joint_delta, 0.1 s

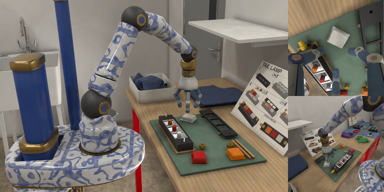R joints -41 28 -5 100 2 53 73, 431 281 99, 0 -1 -100, 80 -61 0, 63, tips 0 -40 147, 34 20 147, -34 20 146. Torso joints 541. Base. Camera 243 -1056 676, -1 93 -36, 100 0 -3

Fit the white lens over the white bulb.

R496546515462499486478500t500500500i501500500m500500500 B500500500
